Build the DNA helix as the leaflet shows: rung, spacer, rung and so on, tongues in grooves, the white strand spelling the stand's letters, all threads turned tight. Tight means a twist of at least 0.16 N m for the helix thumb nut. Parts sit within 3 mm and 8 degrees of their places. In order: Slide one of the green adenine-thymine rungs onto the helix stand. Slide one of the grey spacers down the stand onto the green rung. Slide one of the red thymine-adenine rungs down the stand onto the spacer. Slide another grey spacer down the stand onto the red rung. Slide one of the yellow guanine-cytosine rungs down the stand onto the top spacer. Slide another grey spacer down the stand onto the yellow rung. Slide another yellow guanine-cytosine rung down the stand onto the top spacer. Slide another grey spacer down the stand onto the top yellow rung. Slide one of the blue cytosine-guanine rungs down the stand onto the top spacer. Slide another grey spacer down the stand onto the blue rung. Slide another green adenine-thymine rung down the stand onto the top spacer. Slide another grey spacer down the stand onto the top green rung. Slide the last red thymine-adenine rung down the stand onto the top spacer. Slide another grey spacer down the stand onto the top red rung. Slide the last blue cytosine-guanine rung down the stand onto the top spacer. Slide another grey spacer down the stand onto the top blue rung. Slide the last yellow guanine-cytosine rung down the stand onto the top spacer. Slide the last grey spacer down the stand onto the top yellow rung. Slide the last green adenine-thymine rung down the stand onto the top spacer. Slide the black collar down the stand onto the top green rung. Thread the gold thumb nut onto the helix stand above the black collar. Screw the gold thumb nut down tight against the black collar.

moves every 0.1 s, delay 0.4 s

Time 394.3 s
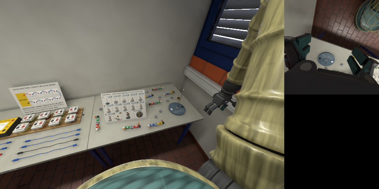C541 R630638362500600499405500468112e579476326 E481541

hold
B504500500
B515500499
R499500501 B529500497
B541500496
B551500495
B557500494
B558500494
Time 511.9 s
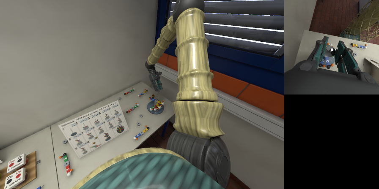C543 R538645420536576446417500444031e544507379 E458543

R500533500e496523512
R499532499e496522511
R500528499e495519509
R500522499e496516508
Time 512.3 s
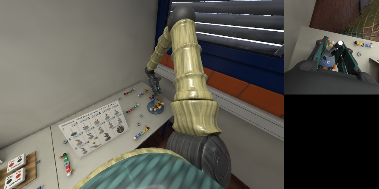C543 R538659420536576446417500444031e542517385 E458543

R499515499e498511505
R500511499e499509504
R500507499
R500504500
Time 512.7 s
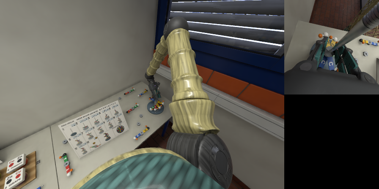C543 R538672420536576446417500444031e540526389 E458543

R500502499
R500501499
hold
hold
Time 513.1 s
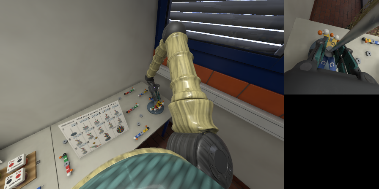C543 R538675420536577447417500444031e539529390 E458543

R500500500
hold
hold
hold
hold
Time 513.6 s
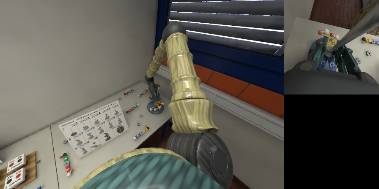C543 R538675420536577447417500444031e540529391 E458543

hold
hold
hold
R500500500500500500515
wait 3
R498498500
R494494505
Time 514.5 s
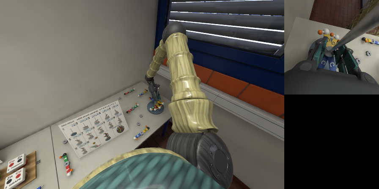C543 R538676420535577446417499444045e540529391 E458543

R490490512
R485485521
R479479525500501499500
R470474520501507499500
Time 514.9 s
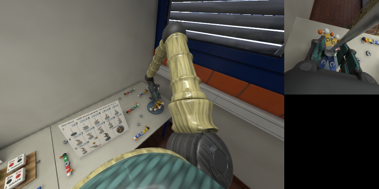C543 R537675421536577446417499444046e539529391 E458543

R462472509501513500500
R458473495500516501500e497489495
R457476484500517500500e498486494
R457481476499517500500
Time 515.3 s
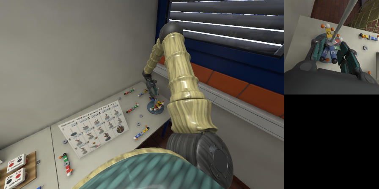C543 R528666430534576445415501448046e534528390 E458543

R458485470499517501500
R462490464500518500500
R467493459500518500500
R473500454499518501500
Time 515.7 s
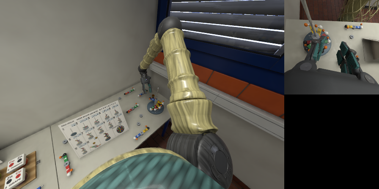C543 R510656425519577439405500470046e532522387 E458543

R478506451499518501500
R485512451500518501500e516490494
R491516451500518501500e519494497
R496520450500518500500e521498499
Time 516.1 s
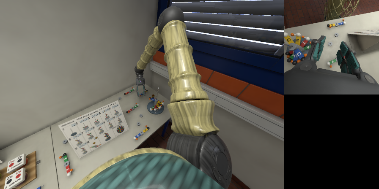C543 R495654409503577436400501496046e532514383 E458543

R500523451500518500500e522503501
R504525454500518501500
R507527456500518501500
R510529457500517500500
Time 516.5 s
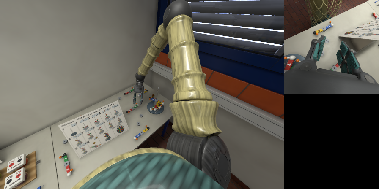C543 R490661388486577438402501522046e538511382 E458543

R513532458500517500500
R514532461500518500500
R514532464500517501500
R513530469500514501500
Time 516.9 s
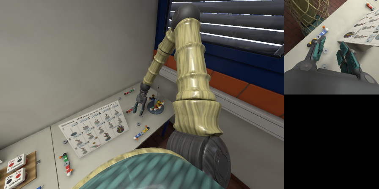C543 R492672368470577443412500547046e549515384 E458543

R511526476500512500500
R506520483500507500500
R503515489500503500500
R501509494
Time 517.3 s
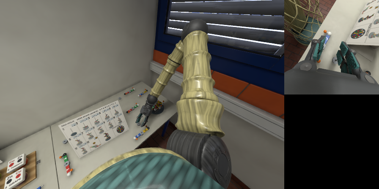C543 R497685354458576451424500565046e563526387 E458543

R501504497
hold
hold
hold
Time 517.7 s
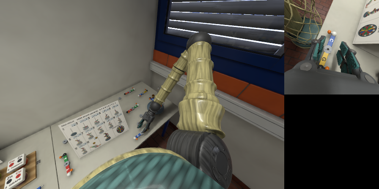C543 R500693348454576455431500572046e574539388 E458543

R497507495
R494515491
R495518492
R497517496
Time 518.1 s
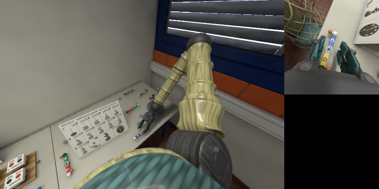C543 R500694348454576455431500572046e575540389 E458543

R499513499
R500509499
R500506499
R500504500
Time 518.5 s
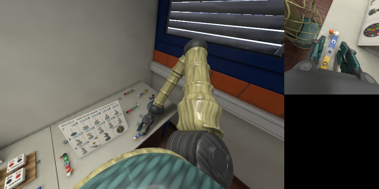C543 R498701345454576455430500572046e573548391 E458543

hold
hold
hold
R499500499500500500460
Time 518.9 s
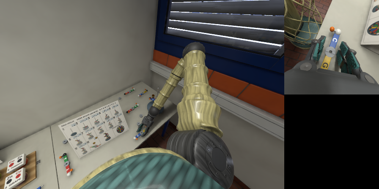C543 R498704345454576455430500572046e574552392 E458543

R499500499500500500460
R500499500500500500460
R500499500500500500490
R500500499500500500490
R500500499500500500490
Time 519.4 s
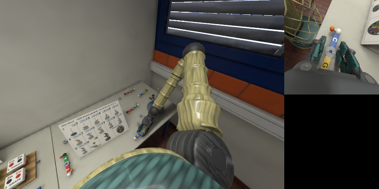C543 R498704345454576455430500572033e574552392 E458543

hold
hold
hold
hold
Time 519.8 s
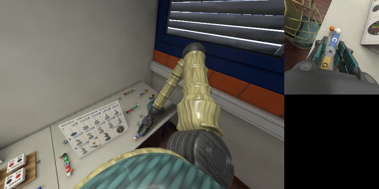C543 R498704345454576455430500572033e574552392 E458543

R499494500
R500487500
R500477499501498499500
R500470499500495499500
R500468501500489500500
R501470503500484500500
R503471506500481499500
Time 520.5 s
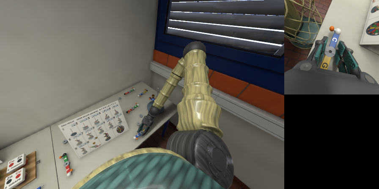C543 R499700345454576455430500572033e573546391 E458543

R504472508500481499500
R505472509499481500500e467466490
R506473510499480500500e470469489
R507474512500480499500e471471487
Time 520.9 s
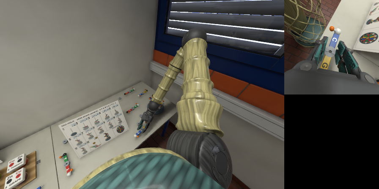C543 R499687346462577448419499558033e560528388 E458543

R507474513500481499500e473473486
R507474514500481500500
R508475514500480500500
R509476516500480499500
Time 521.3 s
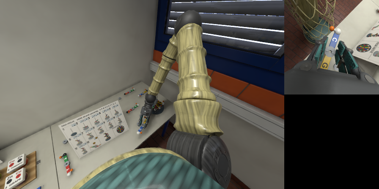C543 R502675350478577439406500533033e547514383 E458543

R508477517500481499500
R508477518500481499500
R509478518499480499500
R510478518499480499500
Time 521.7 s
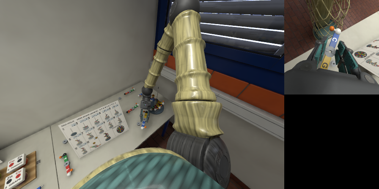C543 R506664357496577436400499505033e538503377 E458543

R510479519500481500500
R510479520500481500500
R510479520500480499500e492488490
R510480521500480499500e492489490
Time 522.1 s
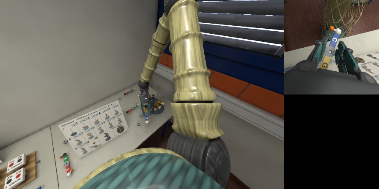C543 R510654364515577437403500477033e532496371 E458543

R510481521500481499500e492489490
R510481521500481499500
R510481522500481500500
R511482523501480500500
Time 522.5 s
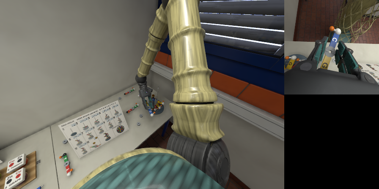C543 R514645373532577444413500451033e529491367 E458543

R511484523501481499500
R511484523500481499500
R511484524500481500500
R511485524500481500500e503492492
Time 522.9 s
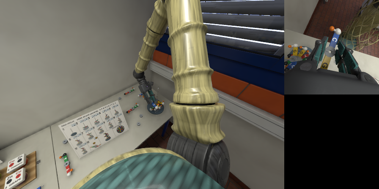C543 R519637383545577455430499429033e528486362 E458543

R512486525501480499500e504493492
R512487525501480499500e503493493
R511488525500481500500e503493493
R511490526500481500500e504494494
